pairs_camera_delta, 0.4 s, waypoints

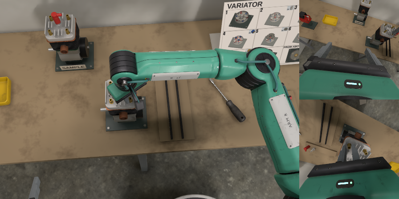R -65 -6 931, 2 37 93, -80 56 -21, 17. L -349 225 720, -15 -47 87, 98 -18 7, 110. Base. Camera 1113, -1 -37 -93

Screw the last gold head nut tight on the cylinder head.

R: position x=+0 y=+0 z=+0 rotation rx=-0.4 ry=-10.7 rz=-27.3 grip=-17 | L: position x=+0 y=+0 z=+0 | base forward=+0 left=+0 turn_left=+0.0
